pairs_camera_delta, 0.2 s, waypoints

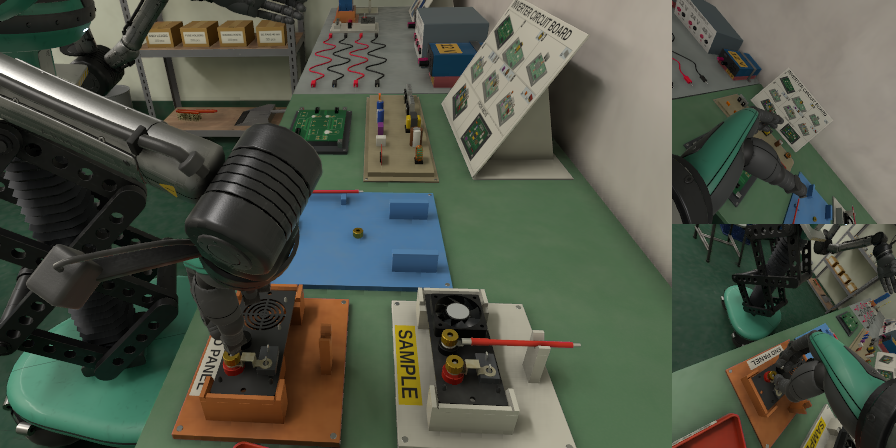R -99 102 428, 3 83 56, -47 -48 74, 10, tips 16 36 122, 23 61 124, 6 62 124, -10 40 65, -22 39 58. L -111 -412 856, 64 57 -50, -73 28 -62, 96, tips 15 12 123, 21 -106 124, 4 -106 125, -13 -107 122, -28 -104 102. Camera 399, -3 -83 -56

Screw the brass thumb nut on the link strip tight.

R: position x=+0 y=+0 z=+0 grip=+9 thumb thumb_x=-1 thumb_y=-6 thumb_z=+2 index index_x=+1 index_y=+4 index_z=+1 middle middle_x=+0 middle_y=+2 middle_z=+2 ring ring_x=+0 ring_y=+1 ring_z=+1 little little_x=+0 little_y=+0 little_z=+1 | L: position x=+0 y=+0 z=+0
